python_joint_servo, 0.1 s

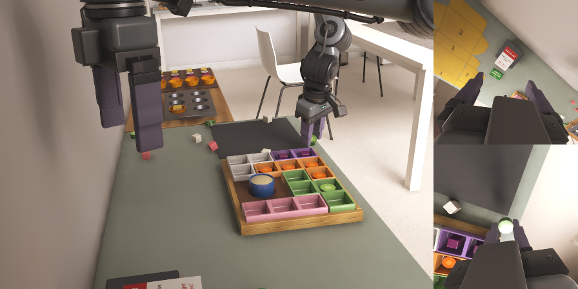R joints -45 22 -49 78 37 -41 104, -138 -237 47, -7 -24 -97, -96 -26 13, 32. L joints -1 13 -24 114 25 -108 13, 394 187 337, 5 4 -100, 22 -98 -3, 94. Torso joints 753. Base. Camera 462 658 517, -32 -86 -41, -93 37 -7
right.servo_j([-0.791, 0.387, -0.856, 1.362, 0.638, -0.712, 1.811])
right.gripper.move(0.032)
left.servo_j([-0.019, 0.218, -0.421, 1.991, 0.443, -1.886, 0.231])
left.gripper.move(0.094)
torso.move(0.753)
base.move(0.000, 0.000, 0.000)

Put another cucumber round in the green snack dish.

right.servo_j([-0.822, 0.407, -0.897, 1.491, 0.733, -0.778, 1.737])
right.gripper.move(0.030)
